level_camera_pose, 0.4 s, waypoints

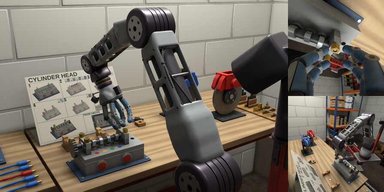R -84 452 1086, 41 88 -23, 47 1 88, 28, tips 18 -22 146, 18 22 147, -18 22 146, -18 -22 146. Base. Camera 591, 0 30 95, 100 1 0
R479613522541588477547501588028t500500500i500500500m500500500r500500500 B500500500

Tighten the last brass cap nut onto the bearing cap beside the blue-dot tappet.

R479613525543588520457500590027
